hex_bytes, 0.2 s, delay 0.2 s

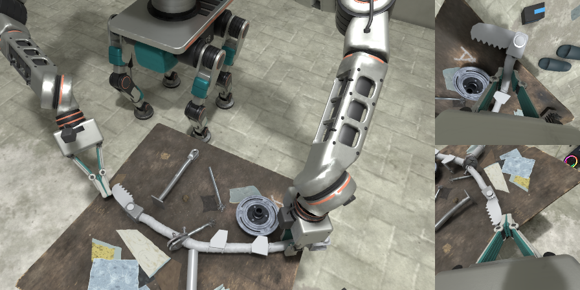R -261 718 403, 36 75 -56, -84 -1 -55, 0. L 190 711 270, -1 100 -1, 14 -1 -99, 22. Camera 750, 3 79 61, 100 -4 0

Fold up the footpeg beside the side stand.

810722801800800800FFF800800800800800800FFC
